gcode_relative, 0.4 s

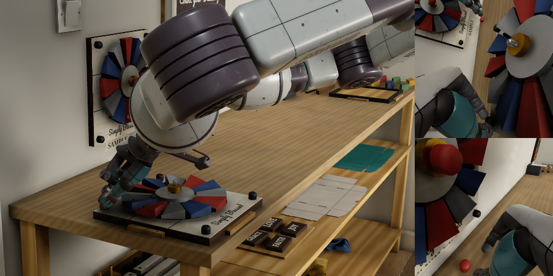R 853 76 41, 44 20 -87, 47 -88 3, 18, tips 21 31 153, 23 84 154, 9 55 93. L 615 432 44, 33 49 -81, -85 52 -3, 0, tips 22 -44 153, 24 -74 155, 9 -54 86. Base. Camera -402 1255 531, 65 -72 -27, -74 -67 2

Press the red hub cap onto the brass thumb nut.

T1 G91 G1 X0.1 Y1.6 Z0.3 A0.0 B0.0 C0.0 S17.9
